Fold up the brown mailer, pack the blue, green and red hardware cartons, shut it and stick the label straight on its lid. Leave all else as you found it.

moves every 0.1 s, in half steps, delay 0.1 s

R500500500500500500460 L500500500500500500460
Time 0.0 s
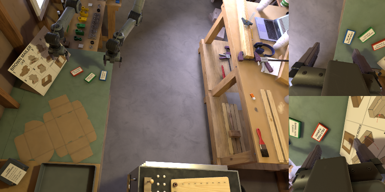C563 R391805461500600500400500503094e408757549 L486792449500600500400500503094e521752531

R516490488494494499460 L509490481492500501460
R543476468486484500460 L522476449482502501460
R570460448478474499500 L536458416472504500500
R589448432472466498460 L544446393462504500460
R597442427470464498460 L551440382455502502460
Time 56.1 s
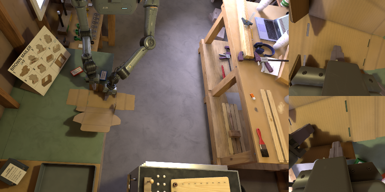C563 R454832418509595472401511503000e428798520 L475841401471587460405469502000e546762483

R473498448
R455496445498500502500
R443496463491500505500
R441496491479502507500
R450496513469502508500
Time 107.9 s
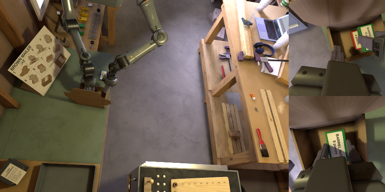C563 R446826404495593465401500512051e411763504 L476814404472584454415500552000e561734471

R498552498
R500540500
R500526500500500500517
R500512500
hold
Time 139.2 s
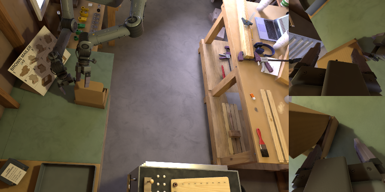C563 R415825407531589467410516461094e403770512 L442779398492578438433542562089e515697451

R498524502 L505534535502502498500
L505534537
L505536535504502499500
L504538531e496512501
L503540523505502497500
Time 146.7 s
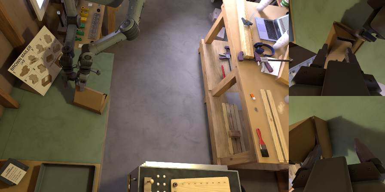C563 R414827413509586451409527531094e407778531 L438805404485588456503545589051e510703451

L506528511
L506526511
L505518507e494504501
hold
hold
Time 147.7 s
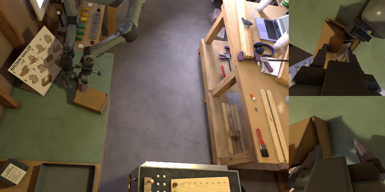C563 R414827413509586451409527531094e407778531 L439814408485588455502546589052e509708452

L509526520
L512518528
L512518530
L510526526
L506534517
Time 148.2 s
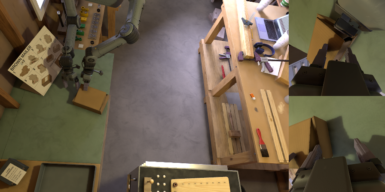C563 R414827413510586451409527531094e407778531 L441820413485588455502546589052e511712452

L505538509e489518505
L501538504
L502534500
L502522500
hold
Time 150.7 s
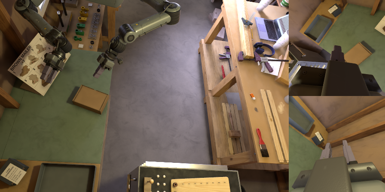C563 R407720365475515404473404492033e358714483 L470729384447563443459539582000e567678467

R497424423487480536500 L535452465499496510500
R498436433489484531500 L519474481499498506500
R500448443490486525500 L507492495
R501472468494490513500
hold
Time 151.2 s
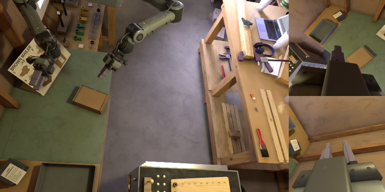C563 R406703349486500401500400500033e363702479 L475722379445560442456538581000e569678469

L500502500
R500504500500500500500
hold
hold
B500500502
B499499507
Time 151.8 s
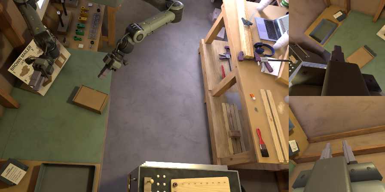C563 R406704349487500401500400500033e364702479 L475722379445560442456538581000e570678469

B498497513
B497495521
B496493528
B495492535
B494490541
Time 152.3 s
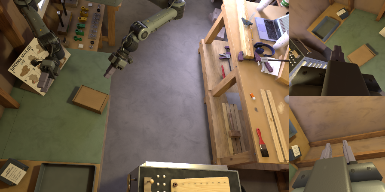C563 R420704347494500400500400500033e368702473 L486722383450560438449538578000e574678482

L500500500 B494489547
B493488553
B492486559
B492485563
B491484567
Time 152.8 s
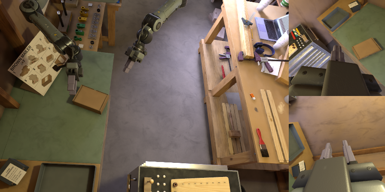C563 R457704348515500401500400500033e381702460 L514722396463560429435538566000e581678512

B491483571
B491483575
B490482578
B490481580
B490481581
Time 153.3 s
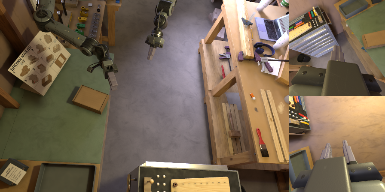C563 R507704361542500409500400500033e403702447 L549722424485560422419538545000e579678555

B490481581
B489481581
B489481581
B490481581
B490481579
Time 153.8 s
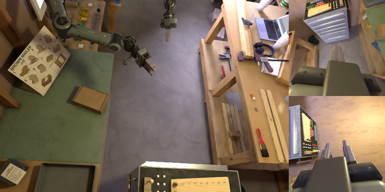C563 R555704392568500427500400500033e430702441 L575722464510560421409538517000e563678598

B490482576
B491483573
B491483570
B492484566
B492486561
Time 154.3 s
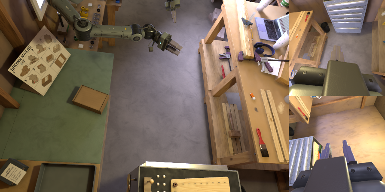C563 R589704431586500449500400500033e454702443 L587722506532560427408538490000e538678631

B493488556
B493489550
B494489544
B495491538
B496493532
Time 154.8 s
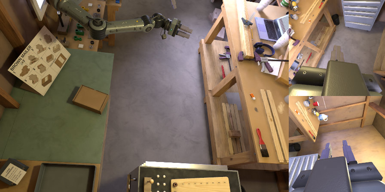C563 R605704463594500467500400500033e470702448 L588722537546560435411538473000e517678648

B497495525
B499496518
B501498510
B501500504
hold
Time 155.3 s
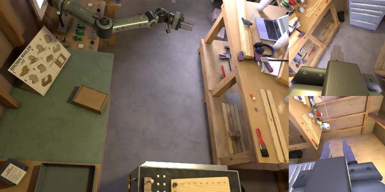C563 R610704476597500474500400500033e475702450 L588722548551560438414538466000e511678653

hold
hold
hold
hold
hold
R500504500 L500504500
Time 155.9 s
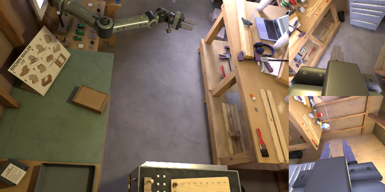C563 R610704476597500474500400500033e475702450 L588722548551560438414538466000e511678653

R500512500e500512500 L500512500e500512500
R500522500e500522500 L500522500e500522500
R500528500e500530500 L500528500e500530500
R500532500e500534500 L500532500e500534500
R500540500e500538500 L500542500e500540500
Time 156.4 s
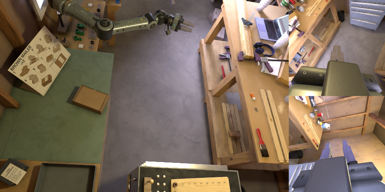C563 R610709476597500474500400500033e475709450 L588727548551560438414538466000e511684653

R500548500e500544500 L500548500e500544500
R500550500e500546500 L500552500e500546500
R500548500e500546500 L500548500e500546500
R500544500e500544500 L500544500e500546500
R500544500e500544500 L500544500e500546502
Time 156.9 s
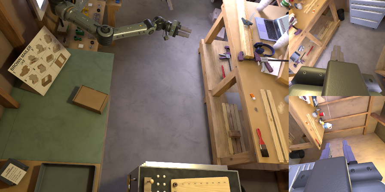C563 R610722476597500474500400500033e475721450 L588741548551560438414538466000e511697653

R500542500e500544500 L500544502e500542502
R500540500e500540500 L500540500e500538500
R500536500e500538500 L500536500e500538500
R500536500e500536500 L500534500e500538500
R500538500e500536500 L500536500e500536500
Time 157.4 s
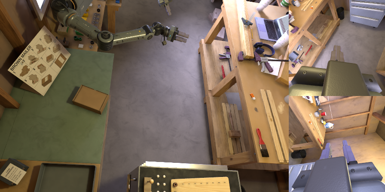C563 R610734476597500474500400500033e475733450 L588752548551560438414538466000e511708653

R500536500e500536500 L500536500e500536500
R500536500e500538500 L500536500e500536500
R500538500e500538500 L500538500e500536500
R500534500e500534500 L500534500e500536500
R500534500e500534500 L500534500e500536500
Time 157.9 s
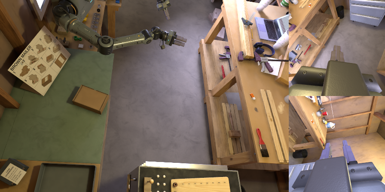C563 R610744476597500474500400500033e475743450 L588762548551560438414538466000e511718653

R500536500e500536500 L500536500e500536500
R500538500e500536500 L500536500e500536500
R500536500e500536500 L500536500e500536500
R500534500e500536500 L500536500e500536500
R500534500e500536500 L500536500e500536500
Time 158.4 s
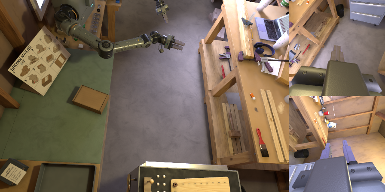C563 R610754476597500474500400500033e475753450 L588772548551560438414538466000e511728653

R500536500e500536500 L500534500e500534500
R500534500e500534500 L500534500e500534500
R500536500e500534500 L500536500e500534500
R500534500e500534500 L500534500e500534500
R500534500e500534500 L500534500e500534500
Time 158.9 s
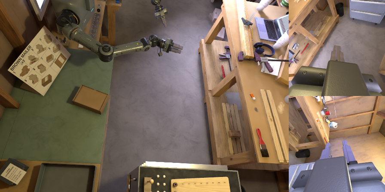C563 R610764476597500474500400500033e475762450 L588782548551560438414538466000e511738653

R500534500e500534500 L500534500e500534500
R500534500e500534500 L500532500e500534500
R500532500e500534500 L500532500e500534500
R500534500e500534500 L500534500e500534500
R500534500e500534500 L500534500e500534500
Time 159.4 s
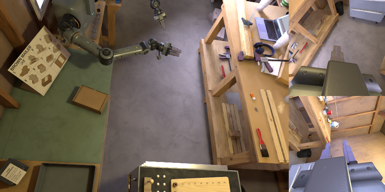C563 R610773476597500474500400500033e475772450 L588792548551560438414538466000e511747653

R500532500e500532500 L500532500e500532500
R500526500e500530500 L500528500e498530500
R500520500e500528498 L500520500e498528500
R500512500e502520500 L500512500
R500504500 L500504500
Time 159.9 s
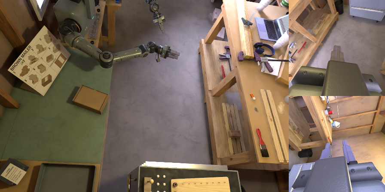C563 R610781476597500474500400500033e475780450 L588799548550560438414537466000e511755653

hold
hold
hold
L500502500
R499502494500500500495
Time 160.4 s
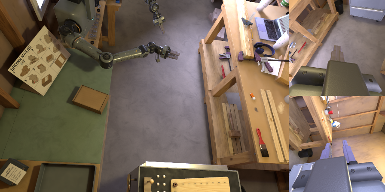C563 R610781476597500474500400500033e475780450 L588799548551560438414538466000e511755653

R495502465500504500500
R490500430500510500500
R482500398500512500500
R475502377500514500500
R471502368500516500500e464496452
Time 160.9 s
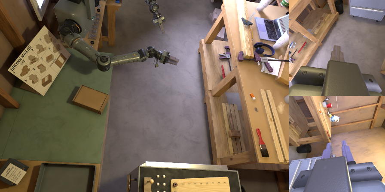C563 R606781455594500466500400500028e469781441 L588799548551560438414538466000e511755653

R466500370500518500500e458490454
R462500369500518500500
R456504370500518500500
R452502372500518500500
R452504374500518500500
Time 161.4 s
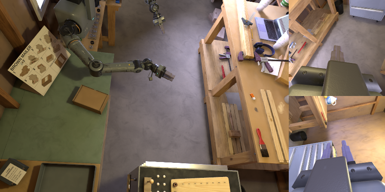C563 R594782418587500450500400500028e457780429 L588799548551560438414538466000e511755653

R447500375500518500500e458492466
R443502377500518500500
R439502376500520500500
R437504378500520500500
R432502381500518500500
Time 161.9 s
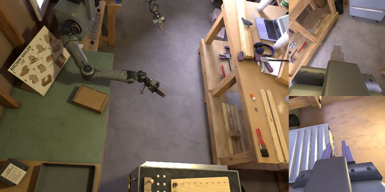C563 R578782384577500436500400500028e445780421 L588799548550560438414538466000e511755653

R428502384500518500500e457498476
R421502390500520500500e455494477
R416502393500518500500e451492477
R412504396500518500500
R405504399500518500500
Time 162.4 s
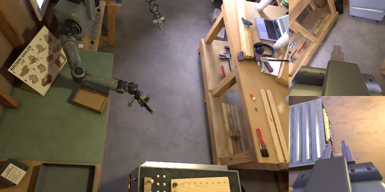C563 R555782353564500423500400500028e431779415 L588799548550560438414538466000e511755653

R403504405500516500500
R400502409500516500500
R398502412500518500500
R395504414500518500500
R393504416500516500500e445492492
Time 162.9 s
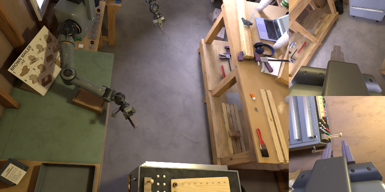C563 R527784328551500414500400500028e415779411 L588799548551560438414538466000e511755653

R390502419500516500500e446492494
R386502423500518500500e446494496
R386506425500518500500e450496499
R385504429500518500500e454496499
R383502430500518500500
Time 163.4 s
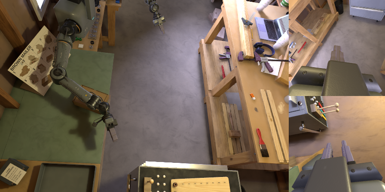C563 R495784307536500407500400500028e401777410 L588799548550560438414538466000e511755653

R380504434500516500500
R380504438500516500500
R377504442500518500500
R375504443500518500500
R374506447500516500500
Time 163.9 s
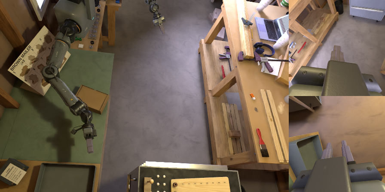C563 R461785290520500402500400500028e390776411 L588799548551560438414538466000e511755653

R374506451500516500500
R373506453500516500500
R371504457500516500500
R368504461502518500500
R370504465502518500500
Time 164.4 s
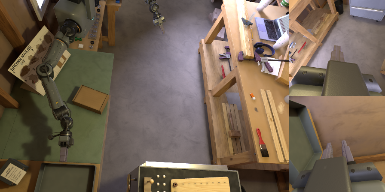C563 R425787277505500400500400500028e382774412 L588799548551560438414538466000e511755653

R369504469502516500500
R369504473504514499500
R368502477506514499500e485504504 Le500500500
R378502480506514501500
R405502486504512501500
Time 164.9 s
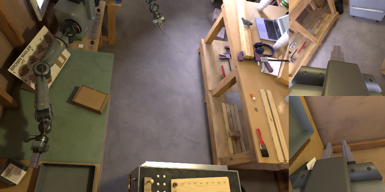C563 R388788270491504401499400496028e378775413 L588799548550560438414537466000e511755653

R434502493504508501500
R466502497
hold
hold
hold
R500504500 L500504500
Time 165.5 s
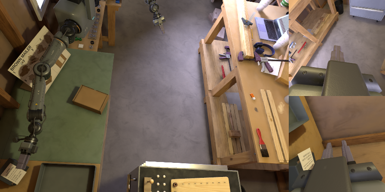C563 R379788269487506401500400495028e378775413 L588799548551560438414538466000e511755653

R500516500e502518498 L500516500e500516500
R500532500e502536500 L500532500e500534500
R502544500e502544498 L500546502e500544500
R500552500e504544499 L500552500e500546500
R500552500e504546499 L500552500e502548500
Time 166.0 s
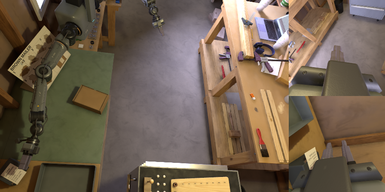C563 R379798269487506401500400494028e379783413 L588809548551560438414538466000e511764653

R500542500e500542500 L500542500e500542500
R500538500e500540500 L500538500e500540500
R498540500e500540500 L500540500e500540500
R500536500e500538500 L500538500e500538500
R500526500e498536502 L500524500e498532500
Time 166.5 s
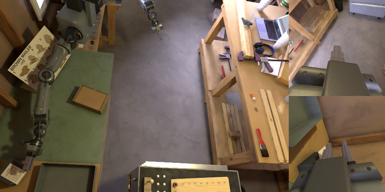C563 R379809269487505401500400495028e379795413 L588821548551560438414538466000e511775653

L500510500
R500502500
R500502500 L500500498
R502506500e500506500 L500506500e500506500
R502506500e500508500 L500508500
